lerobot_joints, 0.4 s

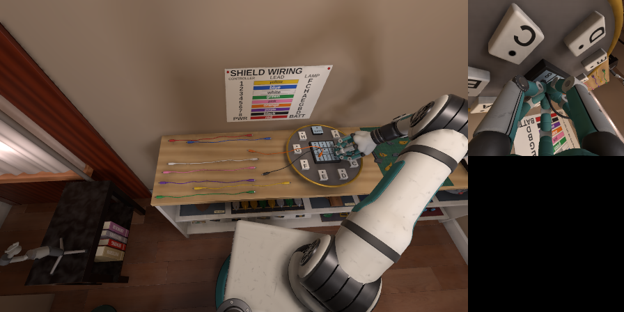R joints 32 56 80 32 69 -144, 583 -181 96, -2 59 -81, -6 80 59, 6, tips 0 -10 142, 10 -3 142, 7 9 142, -7 9 142, -9 -3 142. Torso joints 733. Base. Camera 10 197 865, 53 9 -85, 16 -99 0
{"j1.pos": 32.0, "j2.pos": 56.1, "j3.pos": 80.1, "j4.pos": 31.7, "j5.pos": 69.3, "j6.pos": -143.8, "grip.pos": 4, "thumb_x.pos": 0.0, "thumb_y.pos": -10.5, "thumb_z.pos": 142.2, "index_x.pos": 10.0, "index_y.pos": -2.8, "index_z.pos": 142.0, "middle_x.pos": 7.0, "middle_y.pos": 9.0, "middle_z.pos": 142.4, "ring_x.pos": -6.8, "ring_y.pos": 8.7, "ring_z.pos": 142.5, "little_x.pos": -9.4, "little_y.pos": -2.9, "little_z.pos": 141.9, "t1.pos": 732.7, "forward.pos": 0.0, "left.pos": 0.0, "turn_left.pos": 0.0}

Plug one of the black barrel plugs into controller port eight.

{"j1.pos": 31.9, "j2.pos": 57.1, "j3.pos": 80.1, "j4.pos": 31.7, "j5.pos": 68.5, "j6.pos": -144.1, "grip.pos": 5, "thumb_x.pos": 0.0, "thumb_y.pos": 5.1, "thumb_z.pos": 131.3, "index_x.pos": -14.2, "index_y.pos": 4.8, "index_z.pos": 122.7, "middle_x.pos": -9.0, "middle_y.pos": -12.1, "middle_z.pos": 122.3, "ring_x.pos": 9.2, "ring_y.pos": -12.4, "ring_z.pos": 123.0, "little_x.pos": 14.5, "little_y.pos": 4.9, "little_z.pos": 122.6, "t1.pos": 732.0, "forward.pos": 0.1, "left.pos": -0.1, "turn_left.pos": 0.0}
